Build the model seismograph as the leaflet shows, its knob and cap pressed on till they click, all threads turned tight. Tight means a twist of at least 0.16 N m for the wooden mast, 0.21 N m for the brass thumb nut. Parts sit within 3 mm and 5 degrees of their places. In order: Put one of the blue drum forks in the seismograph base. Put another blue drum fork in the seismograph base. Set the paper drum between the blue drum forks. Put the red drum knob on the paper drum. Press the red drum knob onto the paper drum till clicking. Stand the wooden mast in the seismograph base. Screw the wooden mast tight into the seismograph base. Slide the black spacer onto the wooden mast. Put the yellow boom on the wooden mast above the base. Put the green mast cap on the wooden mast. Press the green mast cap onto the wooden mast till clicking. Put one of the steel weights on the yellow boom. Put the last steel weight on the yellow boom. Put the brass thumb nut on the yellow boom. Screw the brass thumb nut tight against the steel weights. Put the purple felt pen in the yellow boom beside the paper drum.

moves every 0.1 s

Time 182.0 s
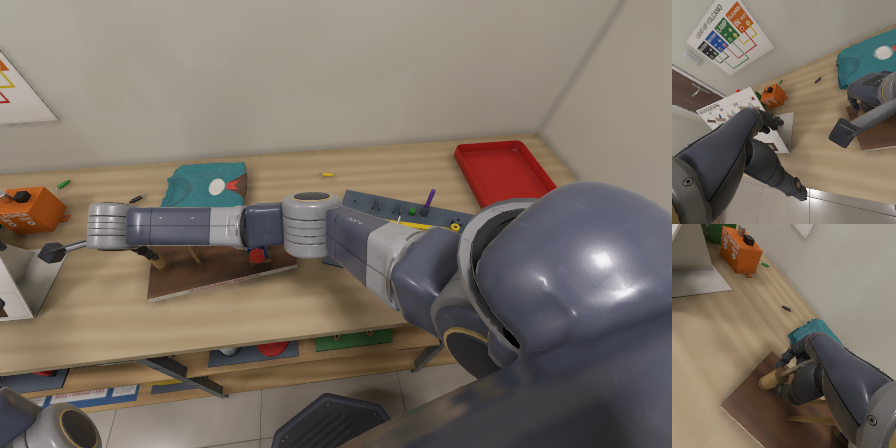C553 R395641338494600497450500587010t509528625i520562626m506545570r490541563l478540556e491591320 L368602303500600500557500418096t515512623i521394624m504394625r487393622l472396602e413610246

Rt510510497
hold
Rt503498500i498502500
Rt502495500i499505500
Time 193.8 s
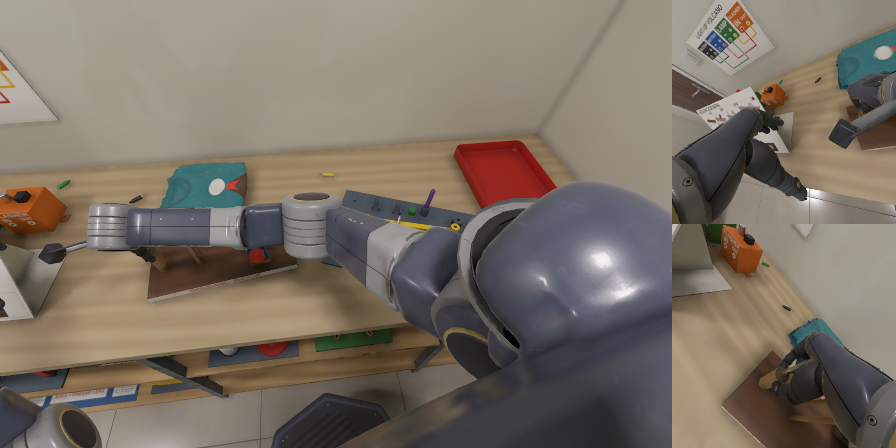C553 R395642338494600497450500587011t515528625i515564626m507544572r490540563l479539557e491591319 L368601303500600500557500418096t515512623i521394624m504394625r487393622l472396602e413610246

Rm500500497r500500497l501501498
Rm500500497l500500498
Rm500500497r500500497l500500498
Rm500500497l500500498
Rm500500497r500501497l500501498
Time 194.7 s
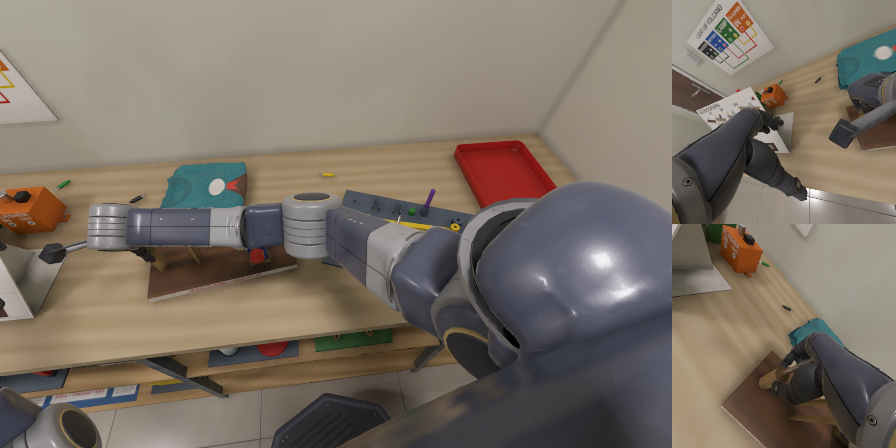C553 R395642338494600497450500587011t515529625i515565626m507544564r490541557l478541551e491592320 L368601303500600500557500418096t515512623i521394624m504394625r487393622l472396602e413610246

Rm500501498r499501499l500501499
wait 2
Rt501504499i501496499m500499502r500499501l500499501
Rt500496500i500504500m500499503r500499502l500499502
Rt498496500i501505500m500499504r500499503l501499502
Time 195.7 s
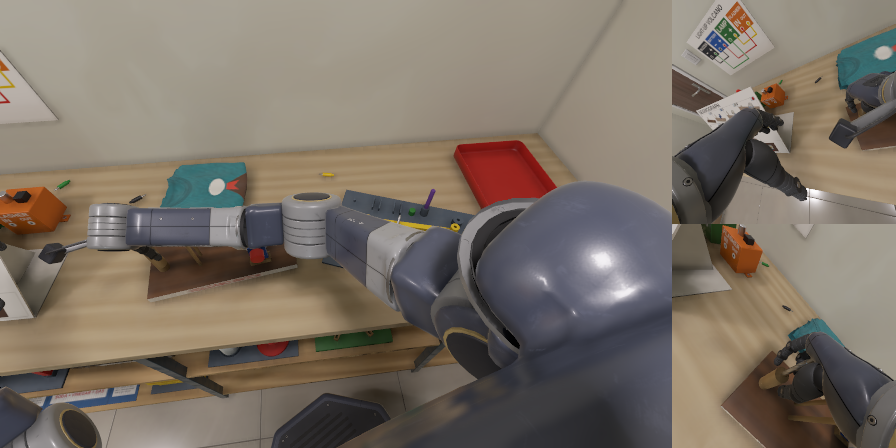C553 R395642338494600497450500587011t500528625i530564626m507544568r490541561l479541554e491591320 L368601303500600500557500418096t515512623i521394624m504394625r487393622l472396602e413610246

Rt499509500i502492499r500500501l500500501
Rt506510499i496490498m500500501r500500501
Rt508511499i493490497
Rt509506500i495494499m500500501r500500501
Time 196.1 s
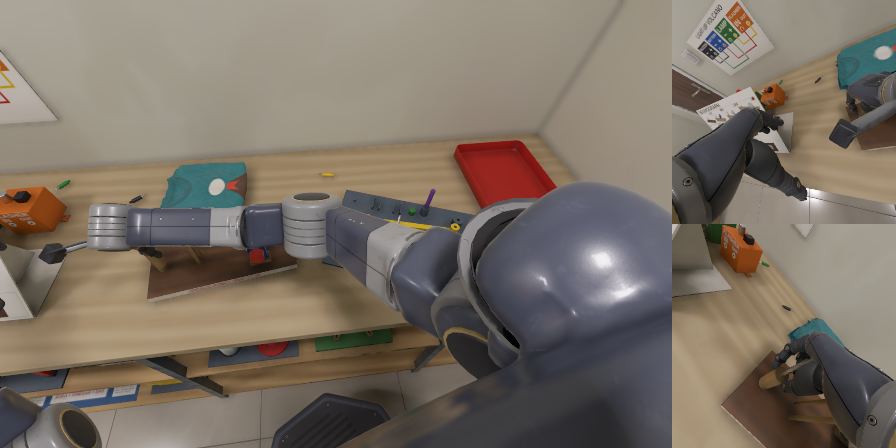C553 R395642338494600497450500587001t501535625i528558625m507544569r490541562l478541555e491592320 L368601303500600500557500418096t515512623i521394624m504394625r487393622l472396602e413610246

Ri495494498
Rt510505499i495495498l501499501
Rt510506498i494495497m500500501
Rt511507498i494494497
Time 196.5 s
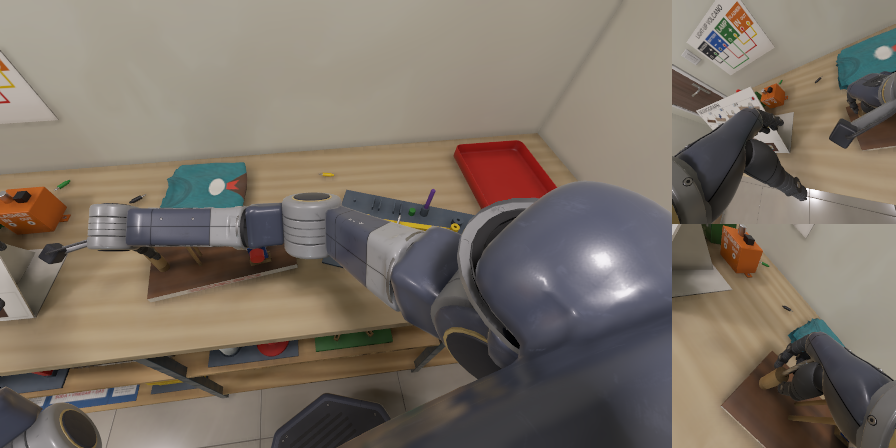C553 R395642338494600497450500587007t505531625i524561626m507544569r490541562l479540556e491592320 L368602303500600500557500418096t515512623i521394624m504394625r487393622l472396602e413610246

Rt512508498i494494498
Rt511509498i494493498
Rt510510497
Rt508511497i497491497
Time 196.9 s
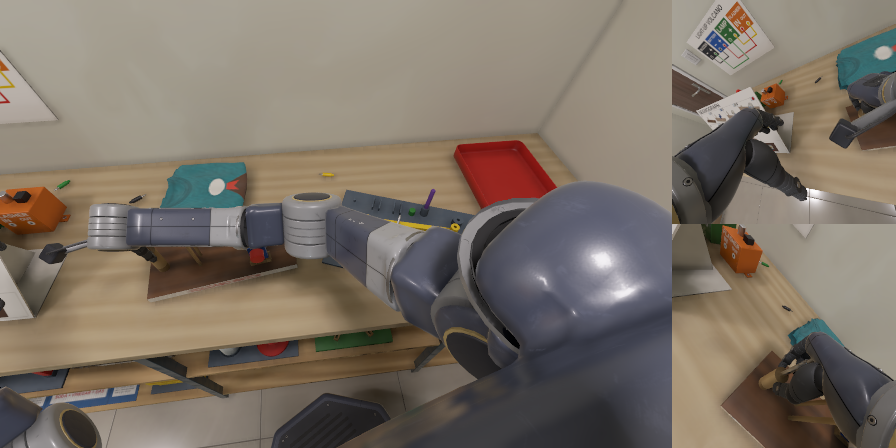C553 R395642338494600497450500587011t513528625i517564626m507544570r490541563l479540556e491592319 L368601303500600500557500418096t515512623i521394624m504394625r487393622l472396602e413610246

Rt504500500i498502500
Rt503497500i499505500r500500501
Rt501496500i499505500
Rt496497500i503503500
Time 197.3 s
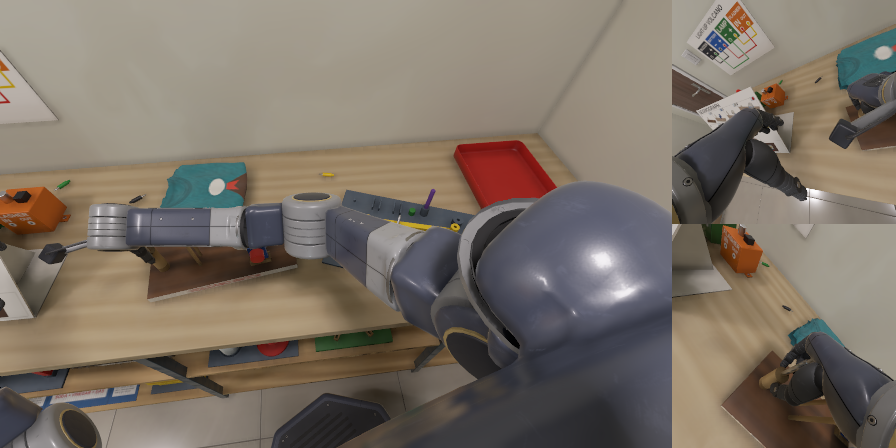C553 R395642338494600497450500587016t516525625i515568626m507544570r490541563l479540556e491592320 L368601303500600500557500418096t515512623i521394624m504394625r487393622l472396602e413610246

Rt489501500i510499500
Rt484506500i515495500
Rt486508499i513493500
Rt495509499i506492499
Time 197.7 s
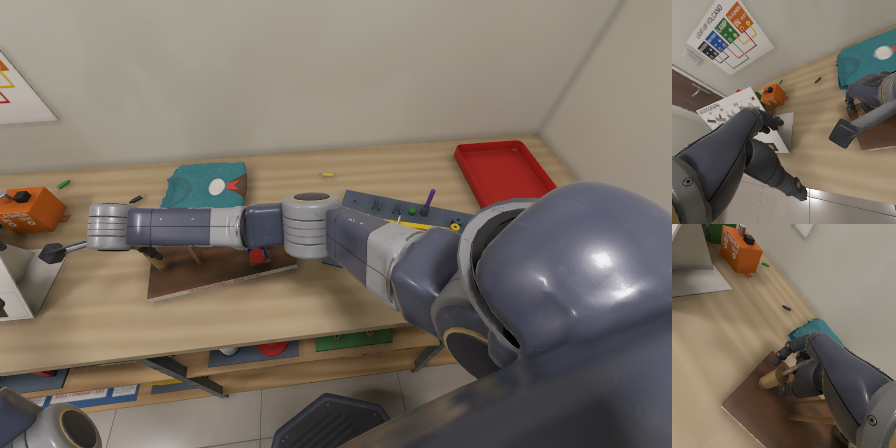C553 R395642338494600497450500587008t499530625i531563626m507544570r490541563l479540556e491591319 L368601303500600500557500418096t515512623i521394624m504394625r487393622l472396602e413610246

Rt503510499i498491498
Rt508510500i494489498
Rt509507500
Rt509506500i496494499
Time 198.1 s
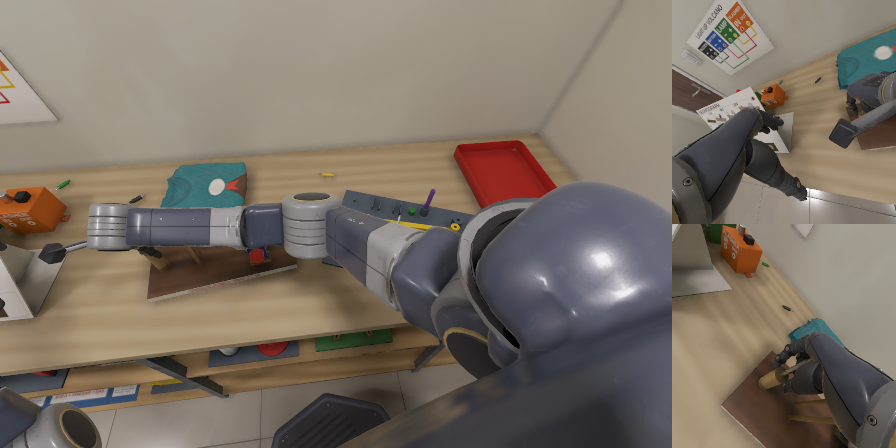C553 R395641338494600497450500587001t501534625i529558626m507544570r490541563l479540556e491591320 L368601303500600500557500418096t515512623i521394624m504394625r487393622l472396602e412610246

Rt509506499i495495497
Rt510506499i494495497
Rt511506498i493495497
Rt512507498i493494498
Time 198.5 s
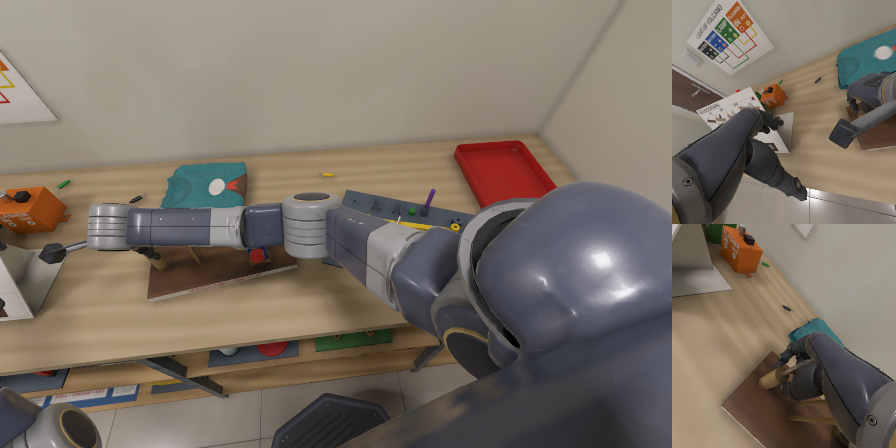C553 R395642338494600497450500587007t506530625i523562626m507544570r490541563l479540556e491591319 L368602303500600500557500418096t515512623i521394624m504394625r487393622l472396602e413610246

Rt512508498i494493498
Rt511510497i495492497
Rt510511497i497491497
Rt505500500i497501500
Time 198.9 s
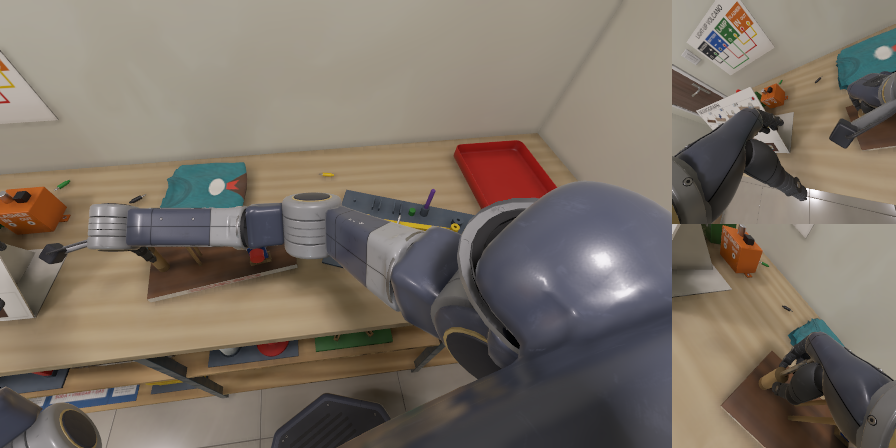C553 R395642338494600497450500587011t514528625i516564626m507544570r490541563l479540556e491592319 L368601303500600500557500418096t515512623i521394624m504394625r487393622l472396602e413610246

Rt503498499i498503500
Rt502496499i499505500
Rt498497500i501504500
Rt491499500i508501500
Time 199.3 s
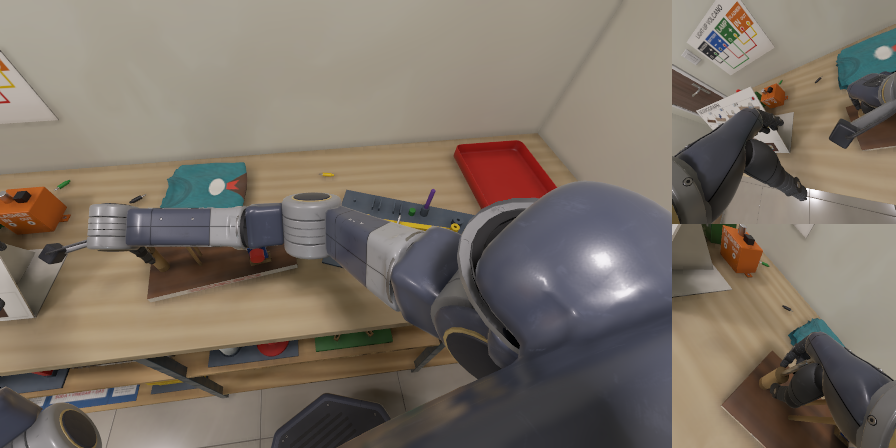C553 R395642338494600497450500587017t515524625i516569626m507544570r490541563l479540556e491592320 L368601303500600500557500418096t515512623i521394624m504394625r487393622l472396602e413610246

Rt485504500i513496500
Rt485508500i515493500
Rt491508500i508492500
Rt500509500i501492499
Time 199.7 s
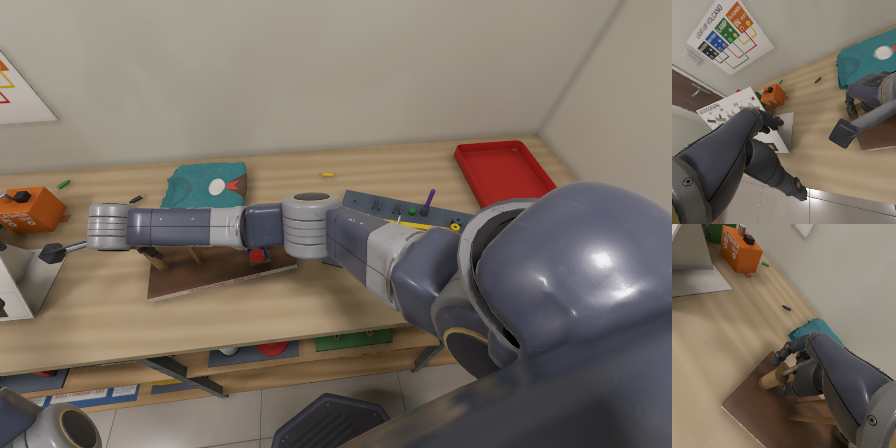C553 R395642338494600497450500587006t498531625i531561626m507544570r490541563l479540556e491591319 L368601303500600500557500418096t515512623i521394624m504394625r487393622l472396602e413610246

Rt507511500i495490498
Rt508510499i494490497
Rt509506500i496494498
Rt509505500i495494498
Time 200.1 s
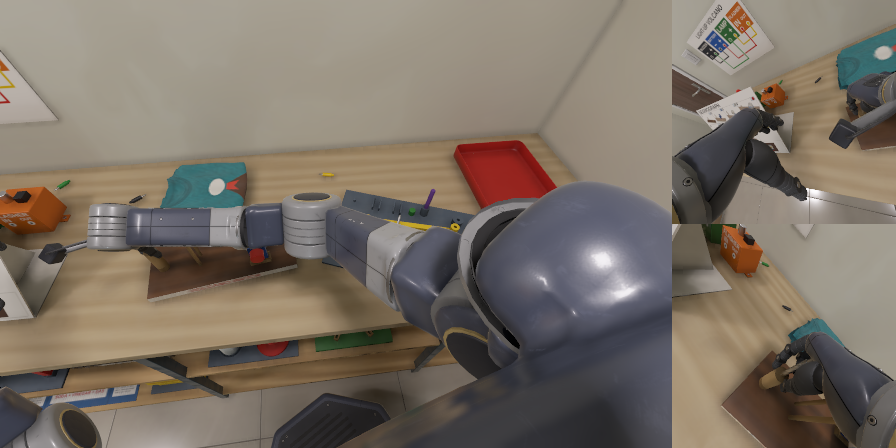C553 R395642338494600497450500587002t501534625i528558626m507544570r490541563l479540556e491592320 L368601303500600500557500418096t515512623i521394624m504394625r487393622l472396602e413610246

Rt510505499i495495498
Rt511506498i494495497
Rt512507498i494494497
Rt512508498i494494498
